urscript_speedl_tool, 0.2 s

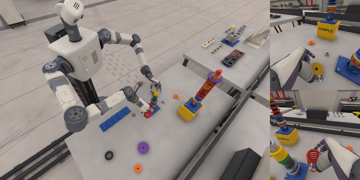R 122 785 445, 47 82 33, 58 0 -81, 34, tips 15 13 124, 15 80 125, 6 44 63, -10 41 57, -22 41 51. L 220 936 696, 1 82 -57, -100 0 -1, 48, tips 15 -4 124, 15 -90 126, 6 -44 74, -10 -40 66, -21 -39 59. Base. Camera 987, 2 80 60, 100 -3 0

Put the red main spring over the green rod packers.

speedl(in_tool([0.148, -0.077, -0.200, 0.00, 0.00, 0.00]), a=5) # right
rq_move(203) # right
set_thumb([0.000, 0.000, 0.000]) # right
set_index([0.000, 0.000, 0.000]) # right
set_middle([0.000, 0.000, 0.000]) # right
set_ring([0.000, 0.000, 0.000]) # right
set_little([0.000, 0.000, 0.000]) # right
speedl(in_tool([0.000, 0.000, 0.000, 0.00, 0.00, 0.00]), a=5) # left
rq_move(125) # left
set_thumb([0.000, 0.000, 0.000]) # left
set_index([0.000, 0.000, 0.000]) # left
set_middle([0.000, 0.000, 0.000]) # left
set_ring([0.000, 0.000, 0.000]) # left
set_little([0.000, 0.000, 0.000]) # left
set_base([0.000, 0.000, 0.00])
